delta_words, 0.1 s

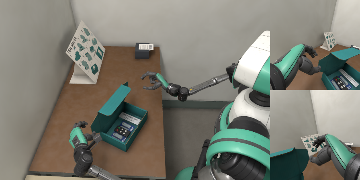R 36 812 869, -93 36 9, -15 -59 79, 39, tips 15 20 124, 24 74 125, 6 74 125, -10 40 66, -21 39 60. L -223 802 556, 24 64 73, 77 33 -54, 40, tips 16 -19 125, 24 -74 125, 6 -74 125, -10 -40 66, -21 -39 59. Base. Camera 1028, -1 71 71, 100 2 0

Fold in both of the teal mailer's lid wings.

R right 6 down 2 away 19 tipnear 7 ccw 1 open 1t500500500r500500500l499500499 L left 3 down 8 near 10 tipaway 4 ccw 7 tipright 6 open 1t500500500i500500500m500500500r500500500l500500500 B500500500
